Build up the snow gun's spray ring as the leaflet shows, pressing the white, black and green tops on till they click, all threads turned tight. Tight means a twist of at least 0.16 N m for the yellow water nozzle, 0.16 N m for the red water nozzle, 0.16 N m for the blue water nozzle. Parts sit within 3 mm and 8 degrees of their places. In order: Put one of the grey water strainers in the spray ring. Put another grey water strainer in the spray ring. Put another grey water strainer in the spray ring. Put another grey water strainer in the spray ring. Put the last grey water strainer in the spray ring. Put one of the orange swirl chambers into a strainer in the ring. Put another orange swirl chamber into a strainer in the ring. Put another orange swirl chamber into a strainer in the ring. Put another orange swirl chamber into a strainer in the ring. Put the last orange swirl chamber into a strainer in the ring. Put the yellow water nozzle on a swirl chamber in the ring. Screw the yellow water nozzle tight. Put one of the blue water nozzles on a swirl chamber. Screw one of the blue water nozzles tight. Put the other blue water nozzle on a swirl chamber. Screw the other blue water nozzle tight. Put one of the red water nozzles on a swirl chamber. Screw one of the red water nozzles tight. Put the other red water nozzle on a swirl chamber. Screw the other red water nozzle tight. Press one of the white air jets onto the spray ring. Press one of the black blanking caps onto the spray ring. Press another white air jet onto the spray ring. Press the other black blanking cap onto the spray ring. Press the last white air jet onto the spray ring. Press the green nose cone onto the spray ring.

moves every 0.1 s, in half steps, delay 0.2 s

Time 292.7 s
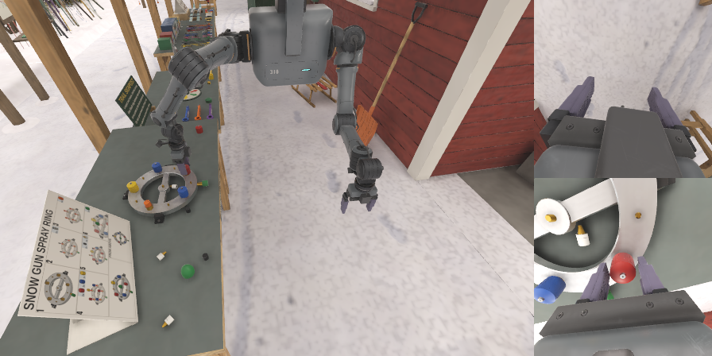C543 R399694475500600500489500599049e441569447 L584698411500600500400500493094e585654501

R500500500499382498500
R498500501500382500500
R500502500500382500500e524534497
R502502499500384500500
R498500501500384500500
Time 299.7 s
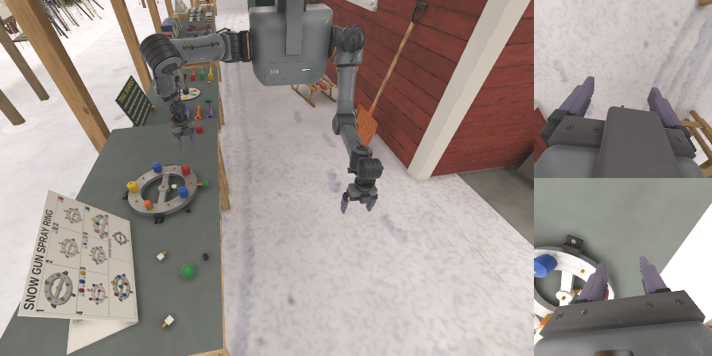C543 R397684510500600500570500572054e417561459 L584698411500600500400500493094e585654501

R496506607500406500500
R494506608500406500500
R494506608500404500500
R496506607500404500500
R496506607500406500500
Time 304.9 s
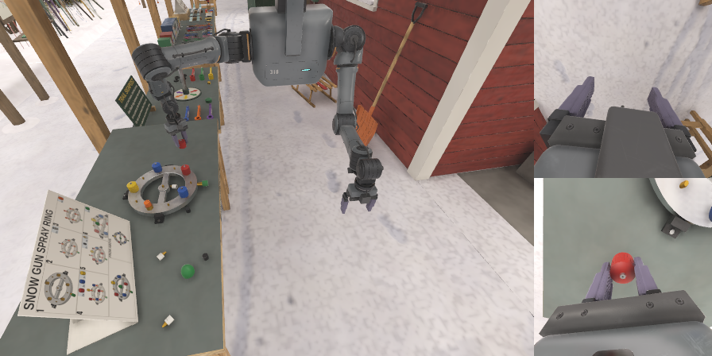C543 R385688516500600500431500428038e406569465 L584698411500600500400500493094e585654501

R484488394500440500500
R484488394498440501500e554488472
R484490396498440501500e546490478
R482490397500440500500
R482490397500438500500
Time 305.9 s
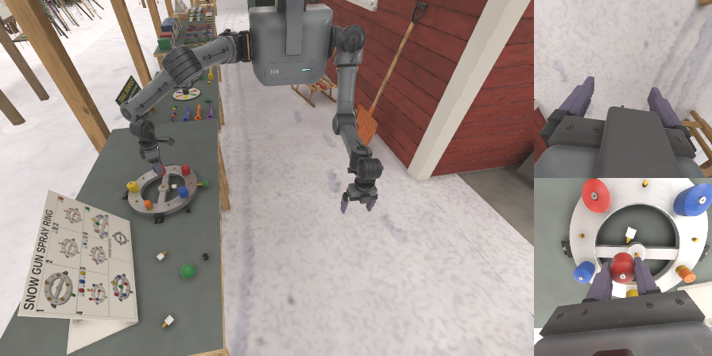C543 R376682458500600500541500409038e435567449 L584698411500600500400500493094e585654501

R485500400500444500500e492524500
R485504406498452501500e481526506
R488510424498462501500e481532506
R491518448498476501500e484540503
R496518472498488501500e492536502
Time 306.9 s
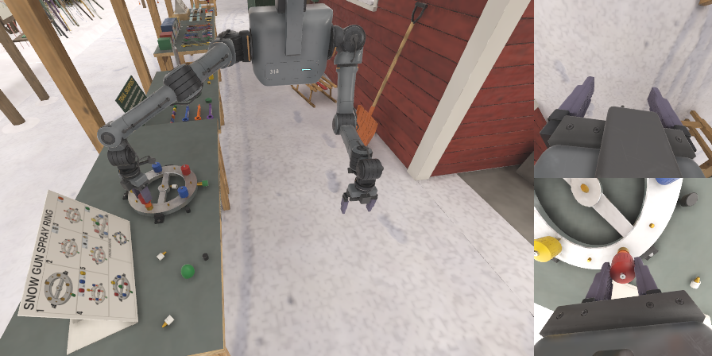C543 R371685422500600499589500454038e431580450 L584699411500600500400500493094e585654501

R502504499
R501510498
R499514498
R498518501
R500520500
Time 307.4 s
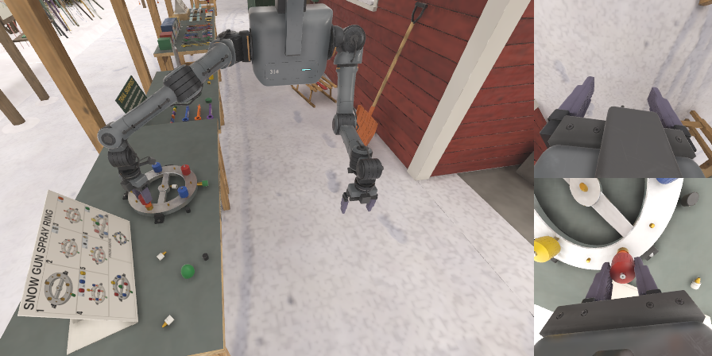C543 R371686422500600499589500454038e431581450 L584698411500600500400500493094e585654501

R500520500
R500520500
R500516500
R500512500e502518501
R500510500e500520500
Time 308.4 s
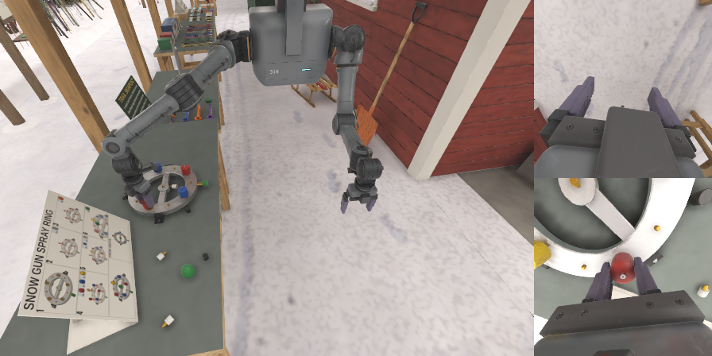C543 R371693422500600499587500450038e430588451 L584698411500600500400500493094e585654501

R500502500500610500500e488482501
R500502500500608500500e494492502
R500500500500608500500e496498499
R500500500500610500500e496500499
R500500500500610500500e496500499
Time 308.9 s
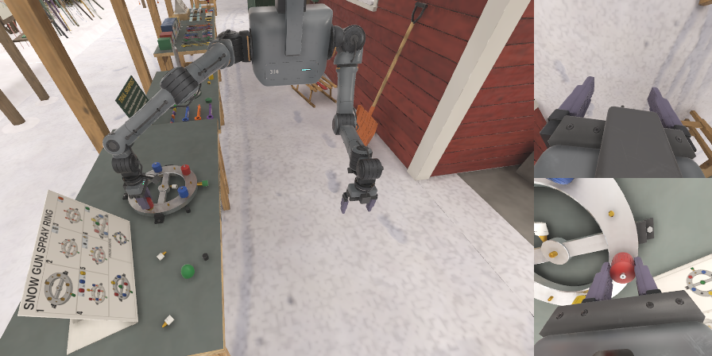C543 R371693422500600500502500400038e428583451 L584699411500600500400500493094e585654501

R500500500500610500500e498504499
R500500500500610500500e498500501
R499500498498610501500e498498499
R499500498498610501500e498498499
R499500498500608500500e501502502
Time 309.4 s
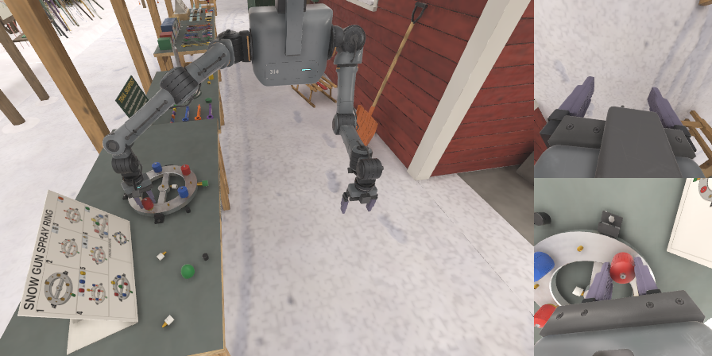C543 R371693422500600500414500449038e427583451 L584698411500600500400500493094e585654501

R499500498498610501500e501504498
R499500498498610501500e504502499
R499500498500610500500e498500501
R498500499500610500500e497496503
R498500499500610500500e497498503
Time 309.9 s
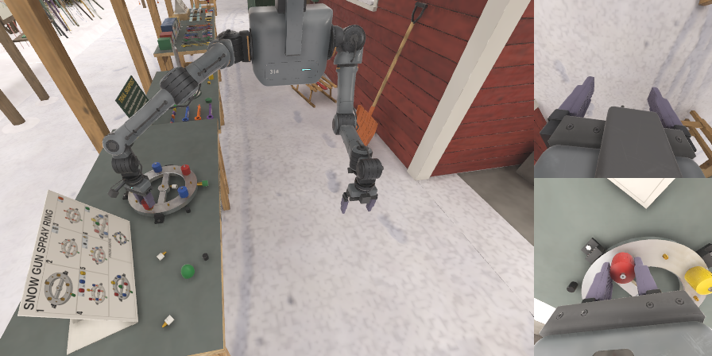C543 R371693422500600500412500548038e427583451 L584699411500600500400500493094e585654501

R498500499500610500500e501500502
R498500499500610500500e502502499 Le500500500
R498500499501610502500e502502499
R498500499500610500500e497496503
R498500501500610500500e496496501
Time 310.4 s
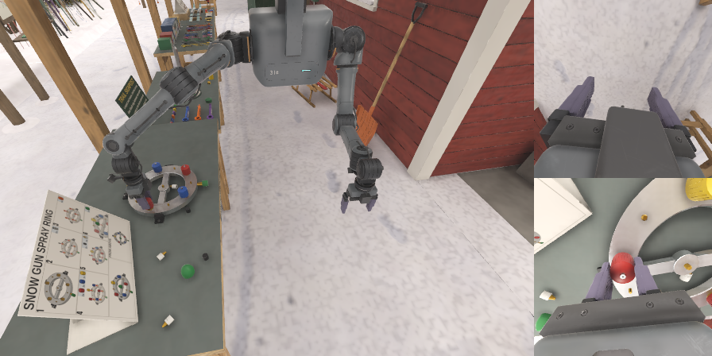C543 R372693422500600500498500600038e427583451 L584698411500600500400500493094e585655501

R498500501501608502500
R498500501500610500500
R498500501500602500500
R498500501500564500500
hold
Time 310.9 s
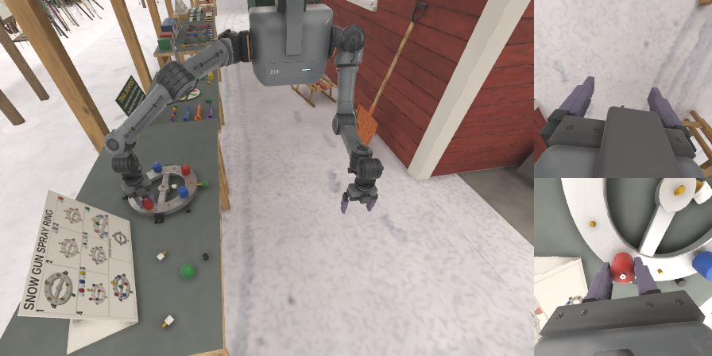C543 R371693422500600500585500552038e425579452 L584698411500600500400500493094e585654501

hold
hold
R498500501500500500511
hold
hold
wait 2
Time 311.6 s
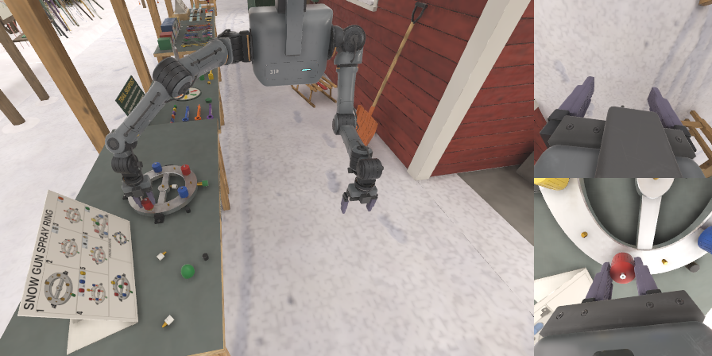C543 R371693422500600500594500535049e423577453 L584698411500600500400500493094e585654501

hold
R502500499500476500500
R502500499500432500500
R500500500500402500500e522536489
R500502500500394500500
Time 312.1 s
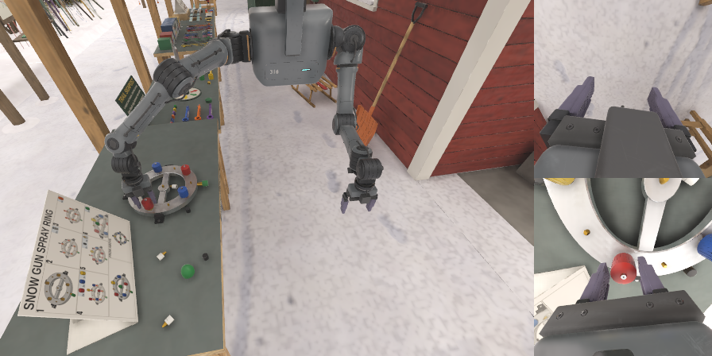C543 R371693422500600500587500549049e423577453 L584698411500600500400500493094e585654501

R502500499500392500500
R500500500500392500500
R498500501500394500500
R500500500500394500500
R500500500500394500500
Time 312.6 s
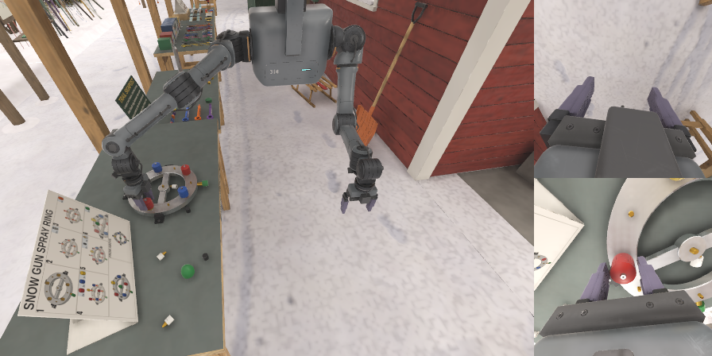C543 R371694422500600500504500600049e429587451 L584698411500600500400500493094e585654501

R499500498500392500500
R500500500500392500500
R500500500500394500500
R500502500500394500500
R500502500500394500500
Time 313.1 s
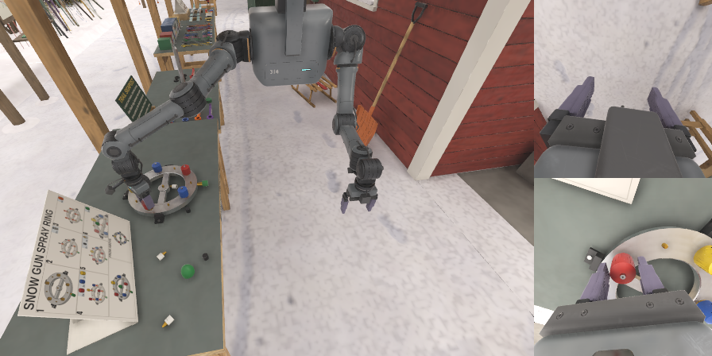C543 R371693422500600500417500555049e432595451 L584698411500600500400500493094e585654501

R500500500500394500500
R500500500500392500500
R498500501500392500500e501514504
R500500500500394500500e498504501
R498500501500394500500e498498501
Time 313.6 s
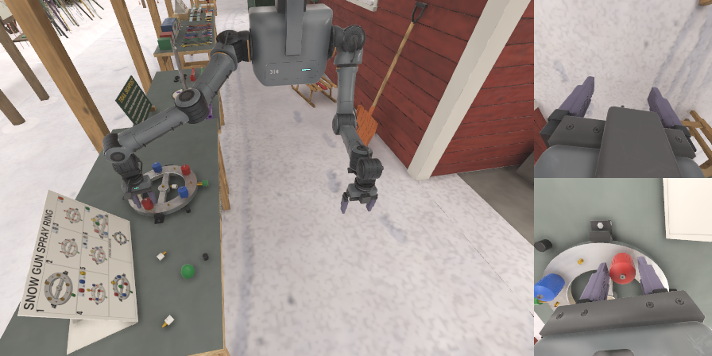C543 R371694422500600500409500457049e433602453 L584698411500600500400500493094e585654501

R500500500500392500500e498500501
R500500500500392500500e500500500
R500500500500392500500e500498500
R500500500500418500500
R498500501500462500500
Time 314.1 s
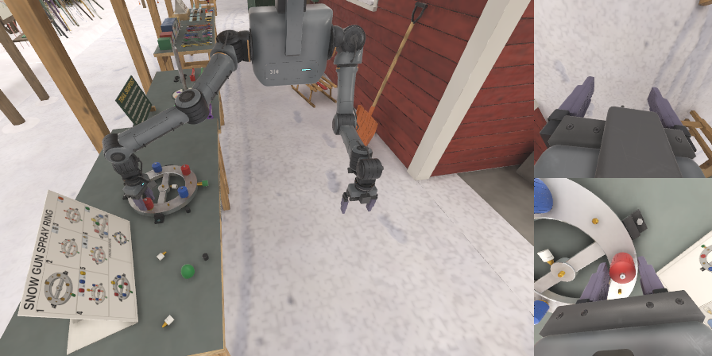C543 R371694422500600499489499401049e433602453 L584699411500600500400500493094e585654501

R500500500500490500500
hold
hold
R500500500500502500483
hold
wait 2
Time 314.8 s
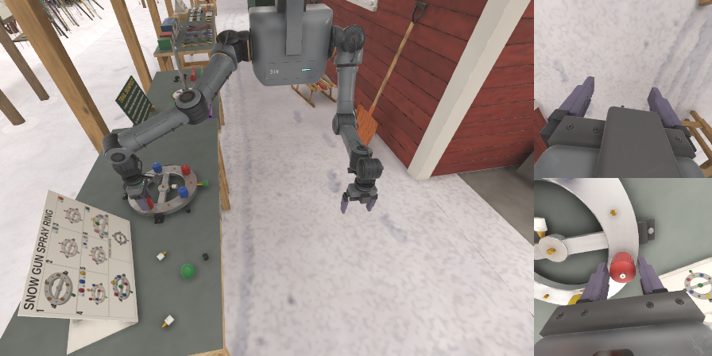C543 R371694422500600499516499401049e433603453 L584699411500600500400500493094e585654501

hold
hold
hold
hold
R500500500500524500494
R500500500500568500500
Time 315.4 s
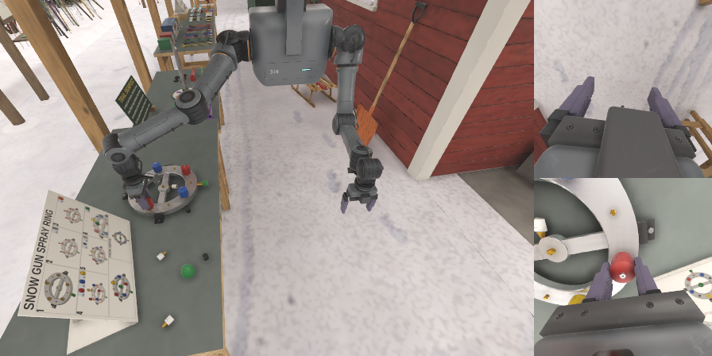C543 R371694422500600499516499401038e433603453 L584698411500600500400500493094e585654501

R500500500500598500500
R500500500500606500500
R502500499500606500500e491470492
R501500498500606500500
R499500498500608500500
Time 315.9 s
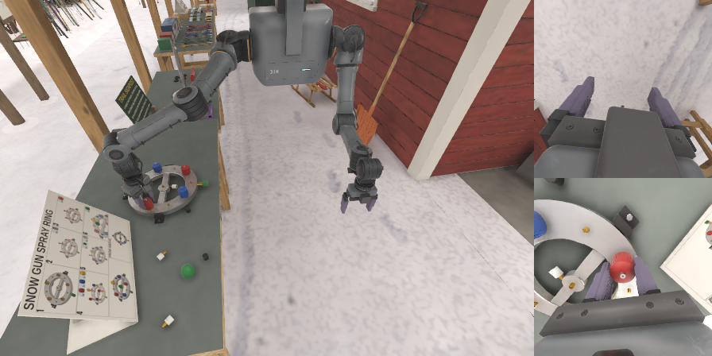C543 R371694422500600500445500417038e433599452 L584699411500600500400500493094e585654501

R499500498500608500500
R499500498498608501500
R499500496498608501500
R499500496498606501500
R499500496498606501500
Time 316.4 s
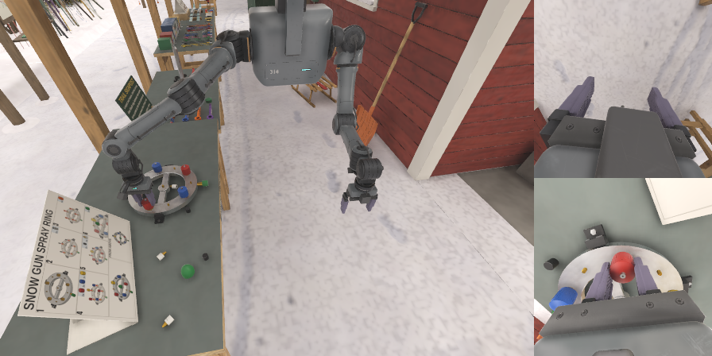C543 R371694422500600500400500504038e431591451 L584699411500600500400500493094e585654501

R497500497498608501500
R497500497498608501500
R497500497498608501500e490484503
R497500497498608501500e498498501
R498500499499606502500e501502498
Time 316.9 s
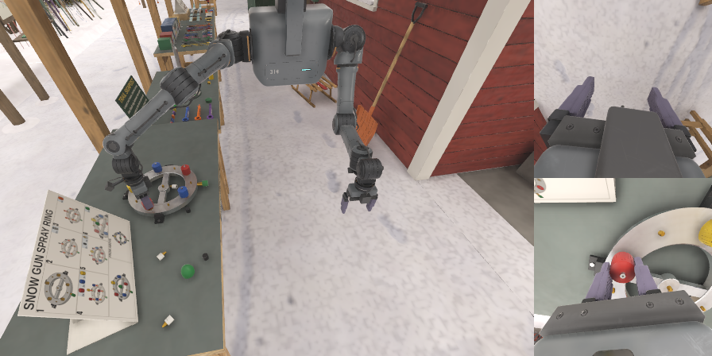C543 R372694422500600500451500587038e427583451 L584699411500600500400500493094e585654501

R496500499499606502500e498498501 Le500498500
R496500499500608500500e497498503
R496500499500608500500e499500502
R496500501501608502500
R496500501501608502500
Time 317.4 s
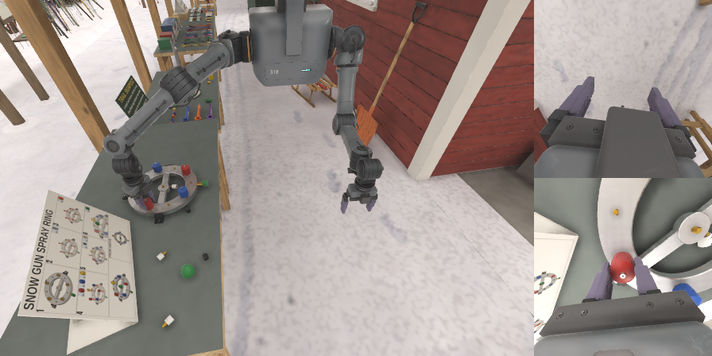C543 R372694422500600500549500587038e427583452 L584699411500600500400500493094e585655501

R496500501500584500500
R499500502500540500500
hold
hold
hold
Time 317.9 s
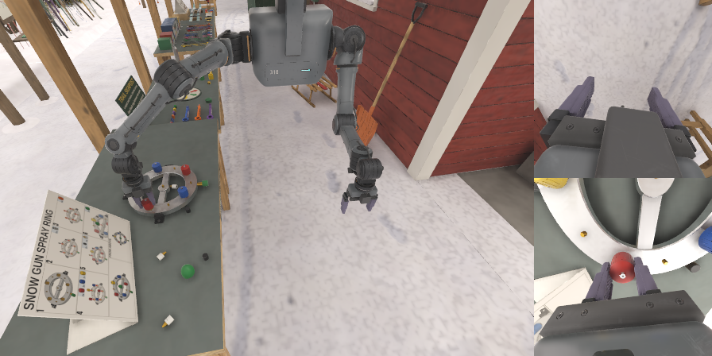C543 R372694422500600500594500535038e424578453 L584698411500600500400500493094e585655501

R499500502500500500511
hold
hold
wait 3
R499500498500474500500
R499500498500430500500
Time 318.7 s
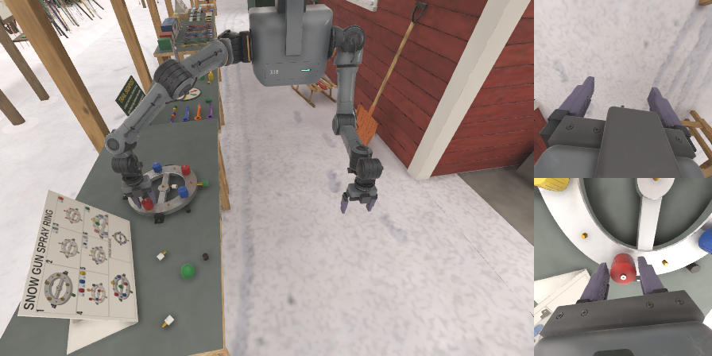C543 R371694422500600500594500535049e424578453 L584698411500600500400500493094e585655501

R500500500500402500500
R502500499500394500500
R500500500500394500500
R499500498500392500500
R500500500500394500500
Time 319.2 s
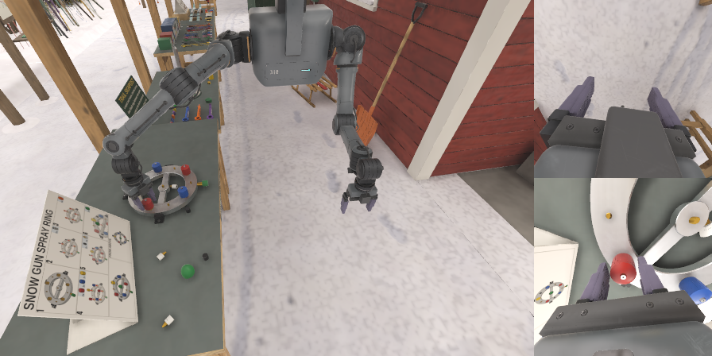C543 R371694422500600500544500590049e427583452 L584698411500600500400500493094e585655501

R502500499500394500500
R500500500500394500500
R500500500500392500500
R500500500500392500500
R500500500500394500500
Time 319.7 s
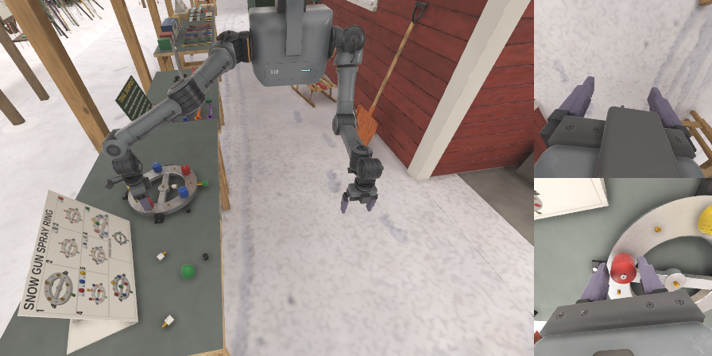C543 R371694422500600500446500584049e431592451 L584698411500600500400500493094e585655501

R500500500500394500500
R500500500500392500500
R500500500500392500500
R498502501500394500500
R498502501502394499500e493510506
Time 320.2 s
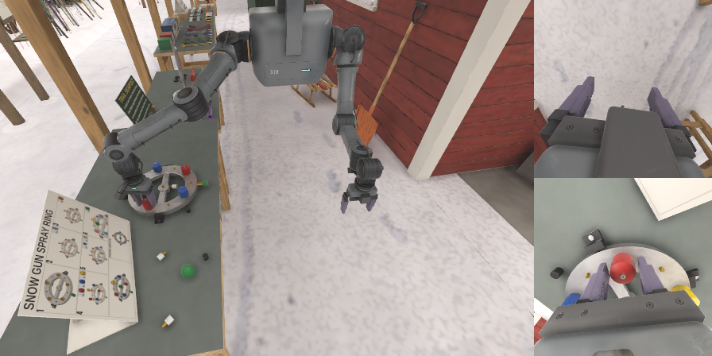C543 R371694422499600500400499497049e433599452 L584698411500600500400500493094e585655501

R500500500502392499500
R499498498500392500500e501504502
R501500502500394500500e499500498
R500500500500394500500e499496498
R500500500500392500500e498500499
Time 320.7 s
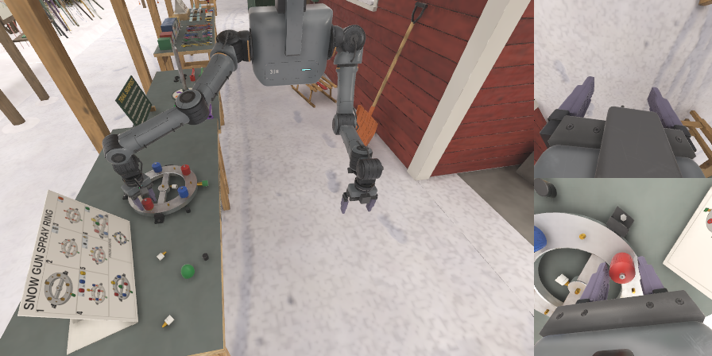C543 R371694422500600500450500413049e433603453 L584698411500600500400500493094e585654501

R500500500500416500500
R500500500500460500500
hold
hold
hold
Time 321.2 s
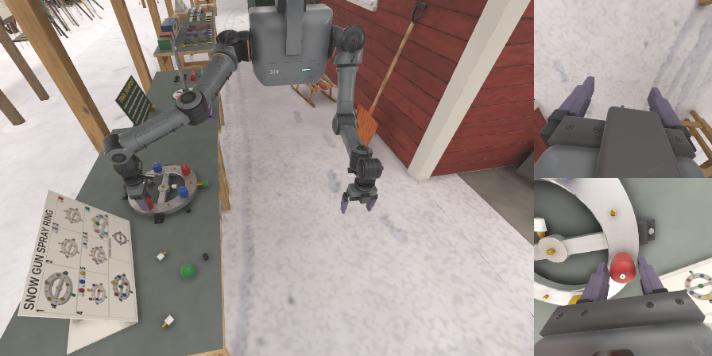C543 R371694422500600500517500401049e433603453 L584699411500600500400500493094e585654501

R500500500500500500483
hold
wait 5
R500500500
R500500500500526500500
R500500500500570500500
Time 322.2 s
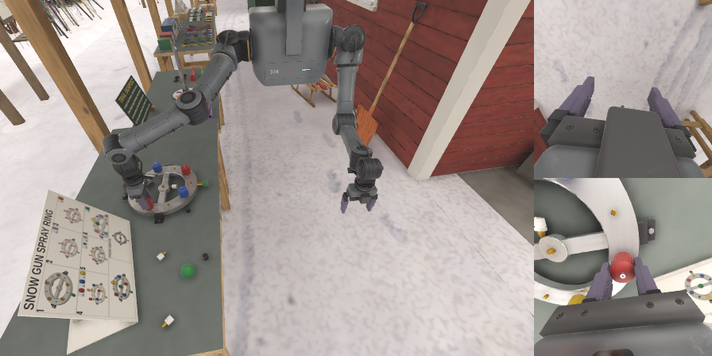C543 R371694422500600500517500401038e433603453 L584699411500600500400500493094e585654501

R500500500500598500500
R500500500500604500500
R499500498500606500500
R499500498500608500500e493470496
R499500498498608501500
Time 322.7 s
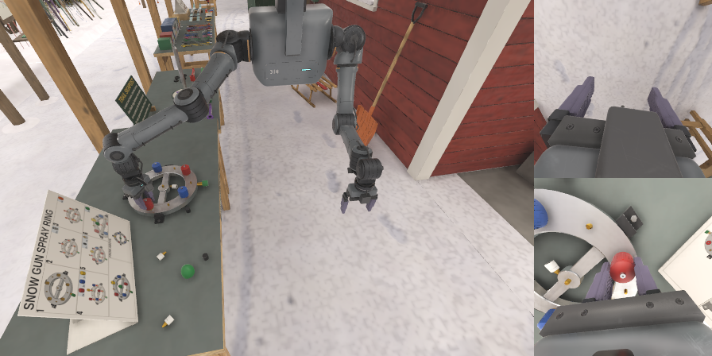C543 R371694422500600500454500411038e433600452 L584699411500600500400500493094e585654501

R499500498498608501500
R499500498498608501500
R499500498498608501500
R499500498498606501500
R498500499498606501500
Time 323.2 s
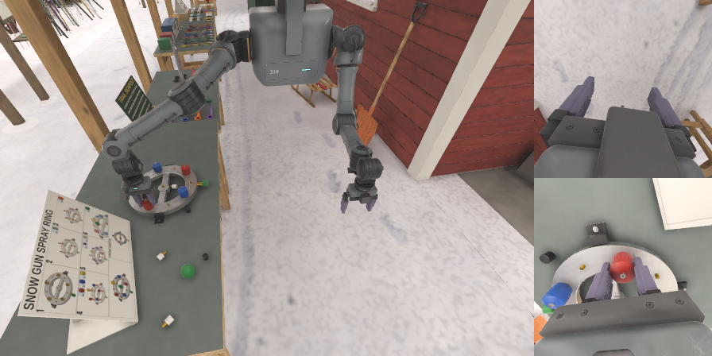C543 R371694422500600500400500494038e431592451 L584699411500600500400500493094e585654501

R497500497498608501500
R498500499498608501500
R498500499499606502500
R498500499501608502500e496490501
R498500499500608500500e501504502
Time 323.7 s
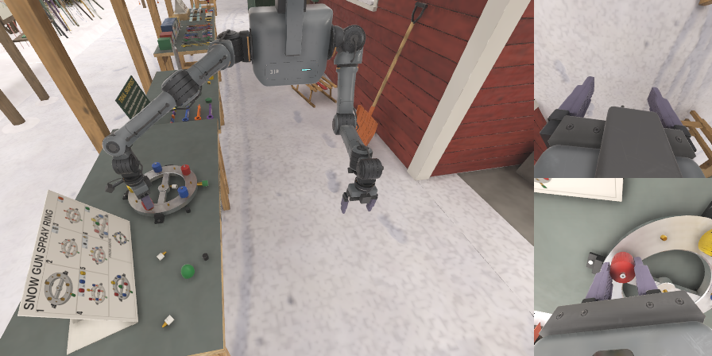C543 R372694422500600500443500582038e427584451 L584699411500600500400500493094e585654501

R498500499500606500500e498504501
R498500499501606502500e499500498
R498500501500608500500e501498502
R498500501500608500500
R496500501500608500500e490482507
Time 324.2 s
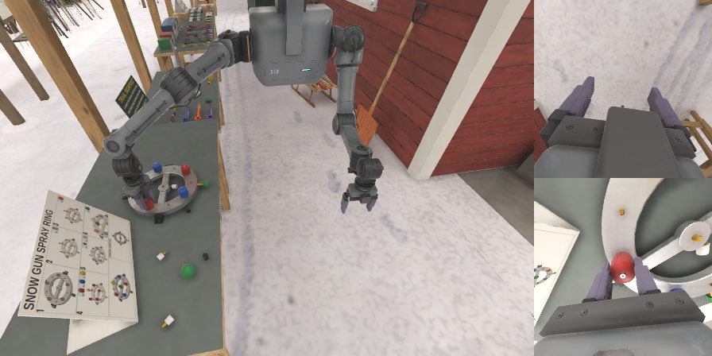C543 R372694422500600500540500592038e427583452 L584698411500600500400500493094e585654501

R498500501500582500500
R498500501500540500500
hold
hold
R498500501500498500511
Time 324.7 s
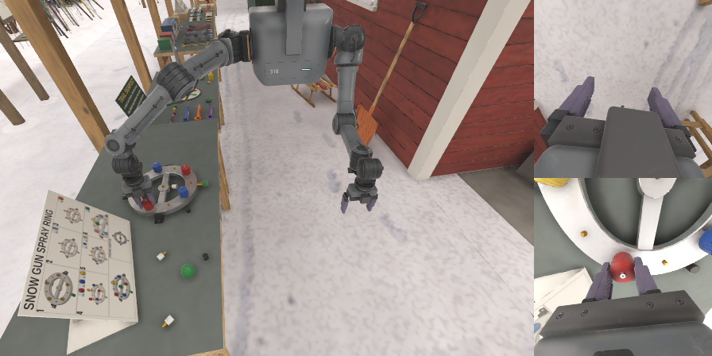C543 R371694422500600500593500536038e425580452 L584698411500600500400500493094e585654501

hold
hold
hold
hold
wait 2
R502500499500500500500
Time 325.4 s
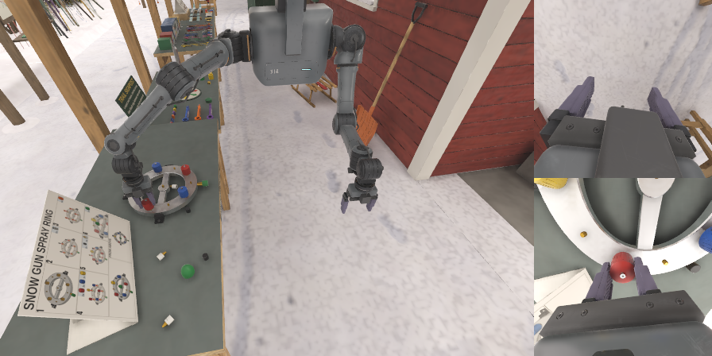C543 R371694422500600500593500536042e425580452 L584698411500600500400500493094e585654501

R502500499500492500500
R500500500500454500500
R500500500500414500500
R500500500500396500500
R500500500500394500500
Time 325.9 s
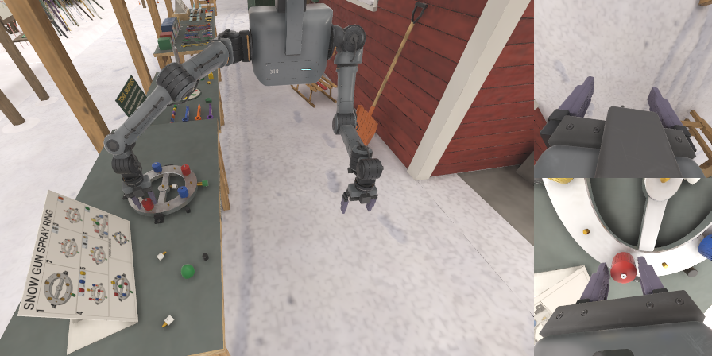C543 R371694422500600500582500557049e426582452 L584698411500600500400500493094e585654501

R500500500500394500500
R500500500500392500500
R500500500500392500500
R500500500500394500500
R500500500500394500500
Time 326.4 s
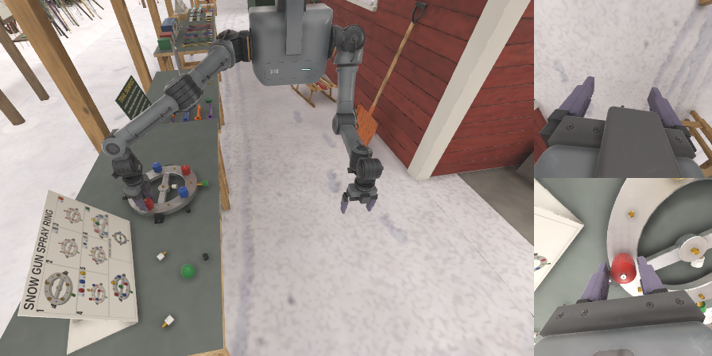C543 R371694422500600500504500600049e429589451 L584698411500600500400500493094e585654501

R500500500500394500500
R500500500500394500500
R500500500500392500500
R500502500500392500500
R500502500500392500500
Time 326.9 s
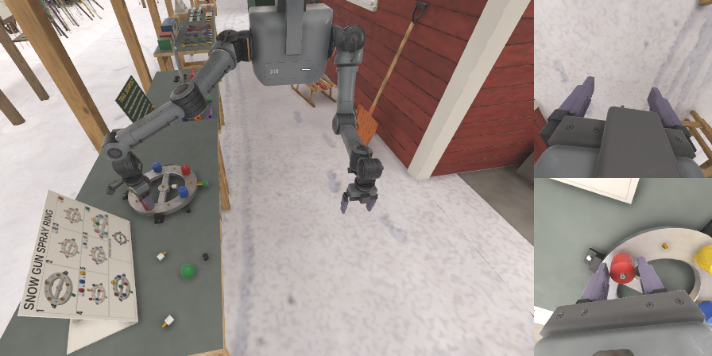C543 R371694422500600500417500556049e432597452 L584698411500600500400500493094e585654501

R500500500500394500500
R499500498500394500500e501510502
R500500500500394500500
R498498501500394500500e500500500
R500500500500392500500e499492498
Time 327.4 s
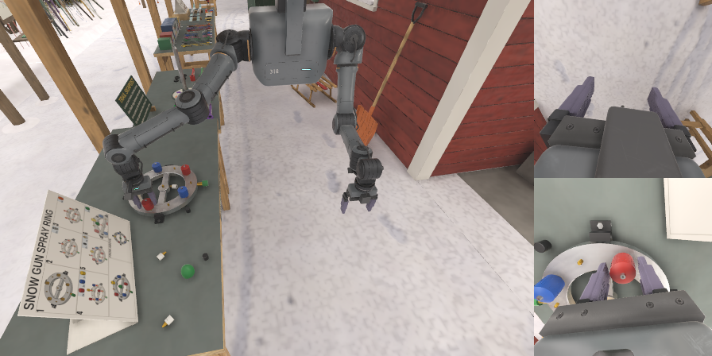C543 R372694422500600500409500458049e433603453 L584699411500600500400500493094e585654501

R500500500500392500500
R500500500500392500500e498502501
R500500500502400499500e496492499
R498498501500440500500
R500500500500480500500
